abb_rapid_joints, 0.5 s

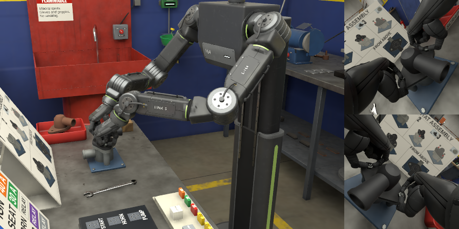R joints 27 26 -41 95 15 -68 46, 558 -127 77, 1 10 -99, 100 -4 1, 2, tips 11 29 91, 16 50 93, 6 38 53, -8 36 47, -18 35 43. L joints 44 13 -58 75 35 -56 23, 576 -23 77, -5 -9 -99, -87 49 0, 3, tips 14 -29 90, 15 -50 92, 6 -38 53, -9 -35 47, -18 -35 43. Torso joints 859. Base. Camera 991 1117 624, -48 -81 -34, -86 51 1
T_ROB_R: MoveAbsJ [27.2,25.7,-40.8,95.5,15.0,-68.5,46.3], vmax, fine, tool0;
T_ROB_R: g_MoveTo 2.4;
T_ROB_R: Set_thumb [11.4,28.7,90.5];
T_ROB_R: Set_index [15.8,49.7,92.8];
T_ROB_R: Set_middle [5.6,37.9,52.7];
T_ROB_R: Set_ring [-8.2,35.8,47.2];
T_ROB_R: Set_little [-18.2,35.0,42.8];
T_ROB_L: MoveAbsJ [44.1,12.9,-58.1,75.2,34.5,-55.8,23.1], vmax, fine, tool0;
T_ROB_L: g_MoveTo 2.7;
T_ROB_L: Set_thumb [14.3,-28.7,90.2];
T_ROB_L: Set_index [15.0,-50.0,92.0];
T_ROB_L: Set_middle [5.7,-38.0,52.9];
T_ROB_L: Set_ring [-8.5,-35.4,47.3];
T_ROB_L: Set_little [-18.3,-35.1,42.5];
Set_torso [859.1];
Set_base [0.0,0.0,0.0];

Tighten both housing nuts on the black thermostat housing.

T_ROB_R: MoveAbsJ [27.7,27.2,-41.3,95.0,19.2,-65.7,41.4], vmax, fine, tool0;
T_ROB_R: g_MoveTo 8.8;
T_ROB_R: Set_thumb [11.4,23.1,90.4];
T_ROB_R: Set_index [15.2,55.1,92.8];
T_ROB_R: Set_middle [5.6,37.4,53.4];
T_ROB_R: Set_ring [-8.2,35.4,47.2];
T_ROB_R: Set_little [-17.3,34.2,43.5];
T_ROB_L: MoveAbsJ [44.0,12.8,-58.1,75.0,34.5,-55.7,23.1], vmax, fine, tool0;
T_ROB_L: g_MoveTo 8.8;
T_ROB_L: Set_thumb [14.2,-24.0,90.1];
T_ROB_L: Set_index [14.4,-55.1,92.2];
T_ROB_L: Set_middle [5.8,-37.6,53.1];
T_ROB_L: Set_ring [-8.5,-34.3,47.3];
T_ROB_L: Set_little [-18.0,-35.1,42.4];
